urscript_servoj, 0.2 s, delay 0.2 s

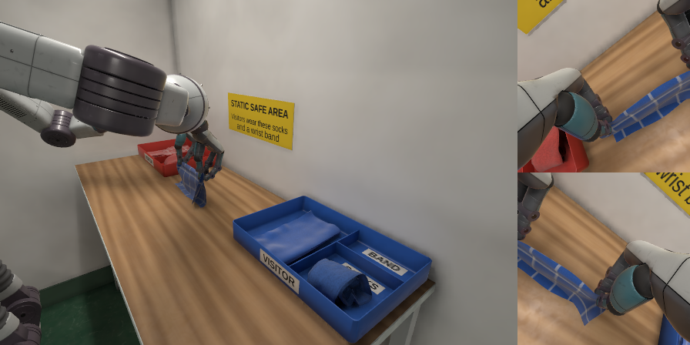R joints 74 39 -87 97 54 -70 58, 665 -108 108, -29 -2 -96, 95 8 -29, 0, tips 20 47 154, 31 61 154, 5 59 154. L joints 42 23 -39 96 28 -93 35, 667 89 105, -29 2 -96, -95 6 29, 0, tips 21 -46 154, 30 -62 155, 5 -58 153. Torso joints 570. Base. Camera 274 -976 477, 55 75 -36, 81 -59 1
servoj([1.2931, 0.6838, -1.5171, 1.6893, 0.9495, -1.2217, 1.0158]) # right
rq_move(255) # right
set_thumb([0.020, 0.047, 0.154]) # right
set_index([0.031, 0.061, 0.154]) # right
set_middle([0.005, 0.059, 0.154]) # right
servoj([0.7341, 0.3982, -0.6852, 1.6755, 0.4971, -1.6223, 0.6104]) # left
rq_move(255) # left
set_thumb([0.021, -0.046, 0.154]) # left
set_index([0.030, -0.062, 0.155]) # left
set_middle([0.005, -0.058, 0.153]) # left
set_torso([0.570])
set_base([0.000, 0.000, 0.0000])

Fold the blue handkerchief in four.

servoj([1.3102, 0.6512, -1.5047, 1.6152, 1.0670, -1.2729, 0.9393]) # right
set_thumb([0.025, 0.080, 0.139]) # right
set_index([0.028, 0.039, 0.145]) # right
set_middle([0.007, 0.050, 0.149]) # right
servoj([0.7850, 0.3675, -0.6812, 1.5997, 0.5595, -1.7112, 0.5844]) # left
set_thumb([0.025, -0.081, 0.138]) # left
set_index([0.028, -0.040, 0.144]) # left
set_middle([0.007, -0.051, 0.149]) # left
set_base([0.000, 0.000, -0.0002])
